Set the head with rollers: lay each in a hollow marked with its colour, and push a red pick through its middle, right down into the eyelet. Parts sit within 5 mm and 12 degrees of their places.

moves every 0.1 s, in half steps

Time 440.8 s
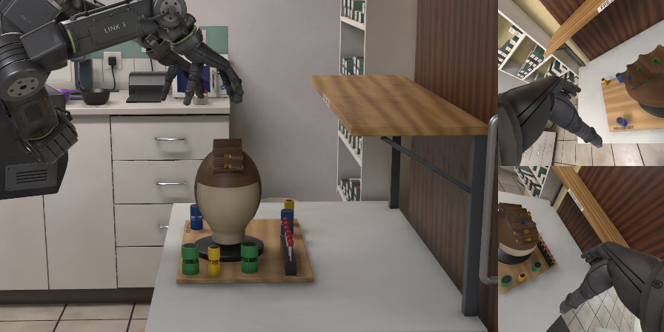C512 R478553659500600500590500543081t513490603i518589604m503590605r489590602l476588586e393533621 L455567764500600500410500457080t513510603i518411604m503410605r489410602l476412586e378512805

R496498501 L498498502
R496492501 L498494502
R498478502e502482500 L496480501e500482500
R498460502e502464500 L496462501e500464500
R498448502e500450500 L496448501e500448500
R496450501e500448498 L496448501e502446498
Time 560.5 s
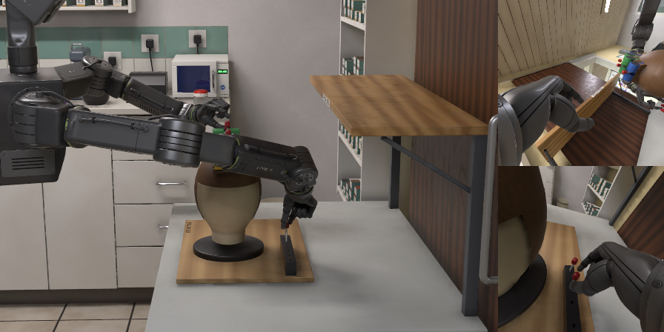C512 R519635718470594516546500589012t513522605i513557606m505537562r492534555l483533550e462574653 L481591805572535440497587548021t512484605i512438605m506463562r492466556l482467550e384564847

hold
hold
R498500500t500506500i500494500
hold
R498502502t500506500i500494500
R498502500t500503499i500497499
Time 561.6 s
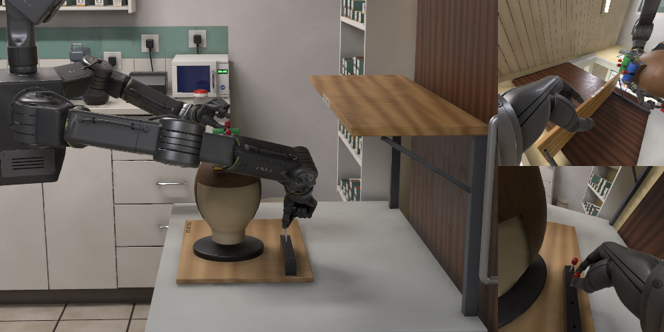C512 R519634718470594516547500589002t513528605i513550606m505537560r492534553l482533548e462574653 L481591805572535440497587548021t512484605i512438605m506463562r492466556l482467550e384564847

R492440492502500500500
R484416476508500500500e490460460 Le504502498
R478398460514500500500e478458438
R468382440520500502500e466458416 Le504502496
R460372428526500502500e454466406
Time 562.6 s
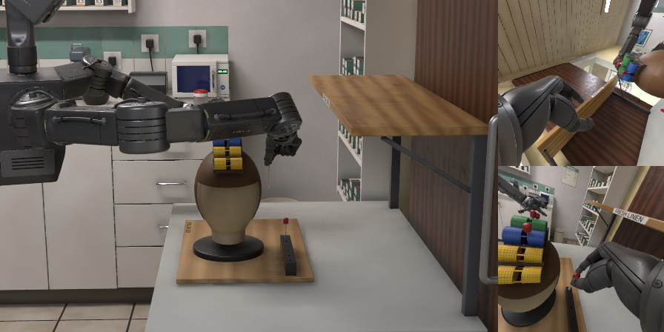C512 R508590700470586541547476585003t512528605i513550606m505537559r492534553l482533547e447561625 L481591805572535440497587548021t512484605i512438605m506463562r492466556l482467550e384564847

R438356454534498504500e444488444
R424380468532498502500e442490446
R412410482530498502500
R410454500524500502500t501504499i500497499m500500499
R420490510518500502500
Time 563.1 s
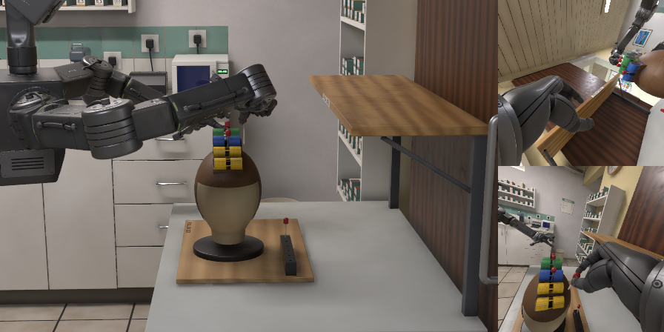C512 R493568694469575558547459578003t513528605i513550606m505537559r492534553l482533547e435560613 L481591805572535440497587548021t512484605i512438605m506463562r492466556l482467550e384565847

R442512516
R464520514506498502500
hold
R492508504
hold
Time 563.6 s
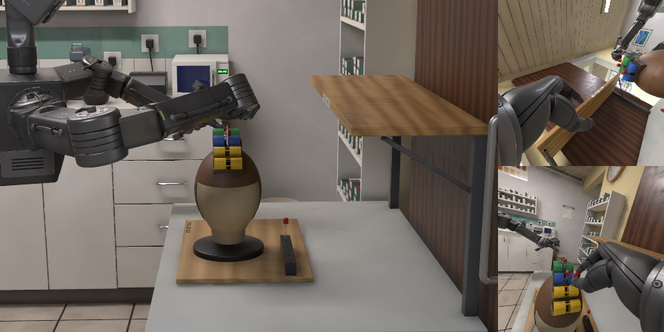C512 R486570697468572561547456577003t513528605i513550605m505537559r492534553l482533547e430562610 L481591805572535440497587548021t512484605i512438605m506463562r492466556l482467550e384565847

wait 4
R498498502
hold
hold
hold
R498498508492500500500
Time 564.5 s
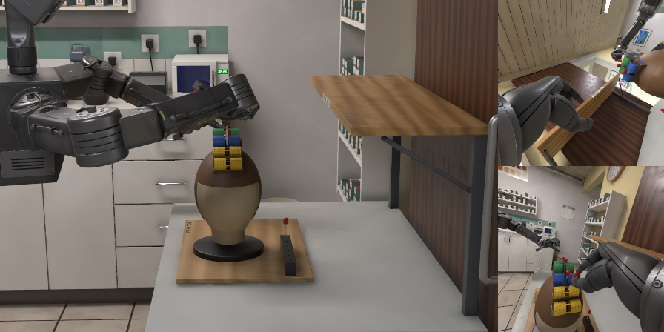C512 R486570697468572561547456577003t513528605i513550605m505537559r492534553l482533547e431562610 L481591805572535440497587549021t512484605i512438605m506463562r492466556l482467550e384565847

R496496518484500500500
R496492530472500498500
R496490538464500498500
R496492534466502498500
R498496528474502498500
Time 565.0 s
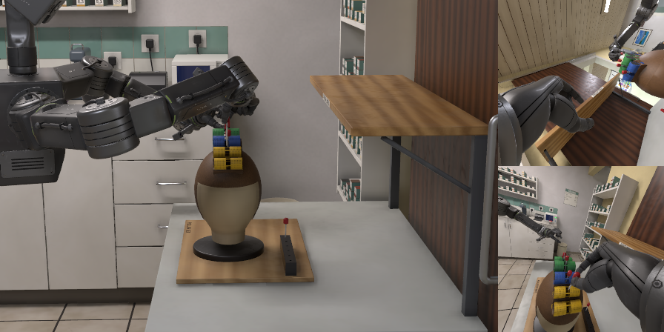C512 R485569702468582548547470583003t513528605i513550605m505537559r492534553l482533547e435558614 L481591805572535440497587549021t512484605i512438605m506463562r492466556l482467550e384565847

R496506518484502498500
R496514512492500498500
R496524508
R498528508
R498528506
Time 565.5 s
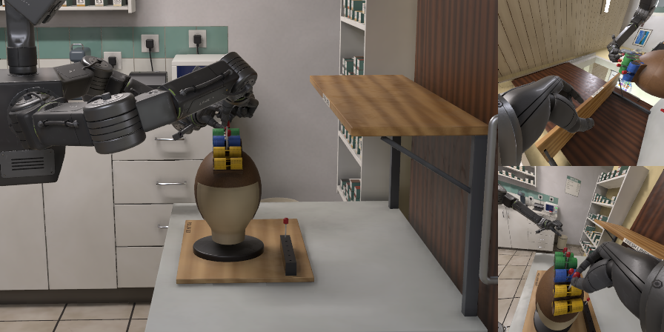C512 R485573705469585542547475585003t513528605i513550605m505537559r492534553l482533547e437557615 L481591805572535440497587549021t512484605i512438605m506463562r492466556l482467550e384565847

R498524504504500500500
R498520496512500500500
R498514488522500500500
R498512482530500502500
R498510478536500502500
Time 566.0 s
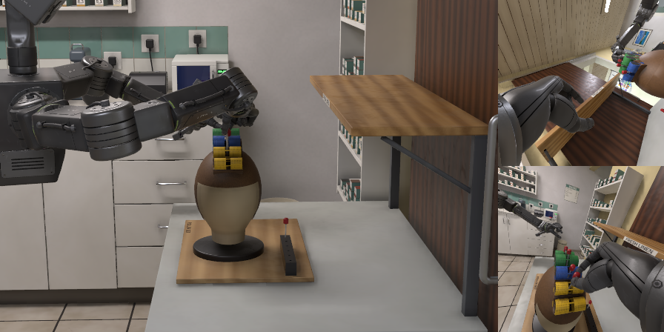C512 R485577704469581550547468582003t513528605i513550605m505537559r492534553l482533547e435561613 L481591805572535440497587548021t512484605i512438605m506463562r492466556l482467550e384565847

R498510480534500502500
R498510486528500500500
R498518498518500500500e494510496
R498528510e502502502
R498534518e512502508
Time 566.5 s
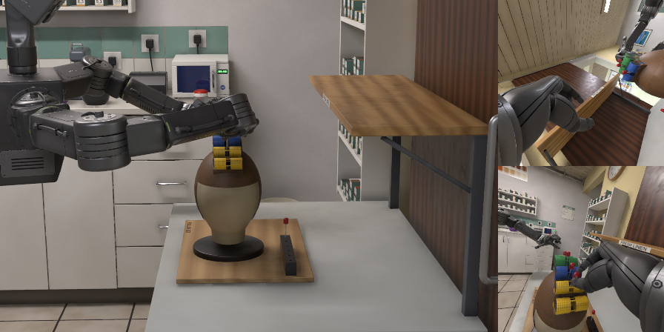C512 R485579703468571563547454575003t513528605i513550605m505537559r492534553l482533547e432565611 L481591805572535440497587549021t512484605i512438605m506463562r492466556l482467550e384564847

R498536522
R498530518
R498520514
R496510508
hold
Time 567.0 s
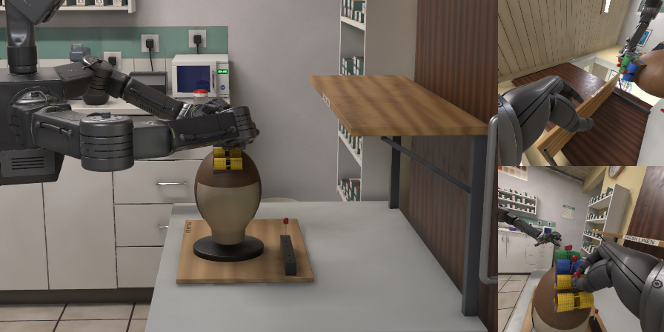C512 R485585706468570563547454575003t513528605i513550605m505537559r492534553l482533547e434565612 L481591805572535440497587549021t512484605i512438605m506463562r492466556l482467550e384564847

hold
R498500500
hold
hold
Rt500502500i500499500
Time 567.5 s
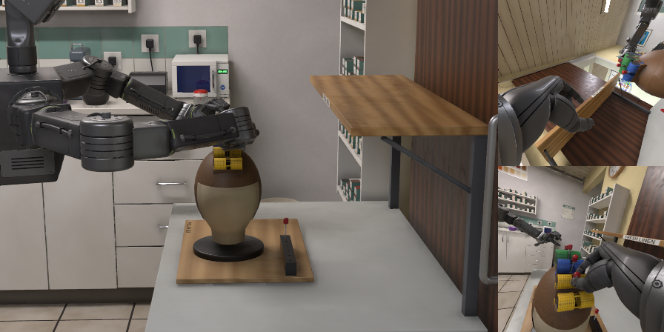C512 R485585706468570563547454575002t513528605i513550605m505537559r492534553l482533547e434565612 L481591805572535440497587549021t512484605i512438605m506463562r492466556l482467550e384564847

Rt499500500i500501500e504508500
R498502502t500499500
Rt500498500i500502500
R498500500t500497500
Rt500497500i499503500
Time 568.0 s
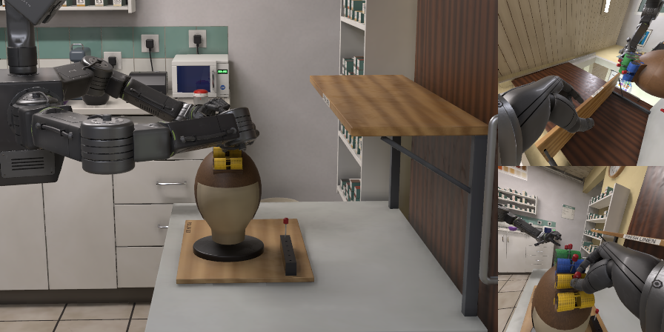C512 R485586706468570563547454575006t513526605i513552606m505537559r492534553l482533547e434566612 L481591805572535440497587548021t512484605i512438605m506463562r492466556l482467550e384565847

Rt500495500i499505500m500500501r500500501l500500501
Rt500497500m500500502r500500502
Ri500503500
Rm500500502r500500502l500500501
Rl500500501
R498496500m500500502l500500501
R498492496m500500501l500500501
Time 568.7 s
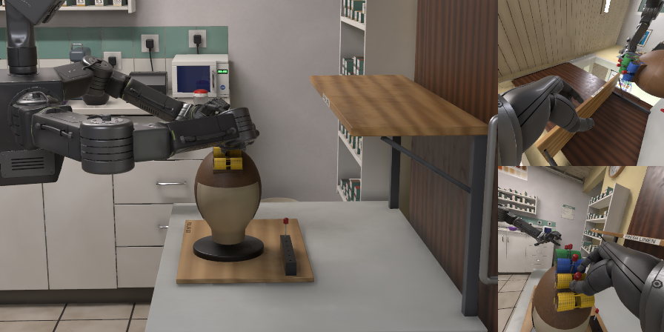C512 R485586706468570563547454575012t513522605i513557606m505537562r492534555l482533549e434566612 L481591805572535440497587549021t512484605i512438605m506463562r492466556l482467550e384565847

R504486490
R518478478
R536478468
R560492462
R580516466496500502500e542520534 Le504500500
